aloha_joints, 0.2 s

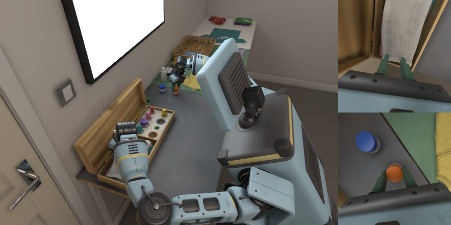R joints 137 58 -100 71 -91 82 -143, 631 -500 48, 19 -7 -98, -42 -91 -1, 41. L joints 137 37 -86 89 87 -91 -38, 625 208 116, 25 0 -97, -97 -1 -25, 31. Torso joints 259. Base. Camera 205 697 899, 28 -71 -64, -93 -36 -2
[2.383, 0.650, -1.506, 1.549, 1.519, -1.596, -0.662, 0.28, 2.397, 1.021, -1.742, 1.241, -1.586, 1.430, -2.492, 0.37, 0.259, 0.000, 0.000, 0.000]

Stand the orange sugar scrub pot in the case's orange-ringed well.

[2.383, 0.650, -1.506, 1.549, 1.519, -1.596, -0.661, 0.28, 2.410, 1.018, -1.735, 1.237, -1.585, 1.450, -2.495, 0.34, 0.259, 0.000, 0.000, 0.000]
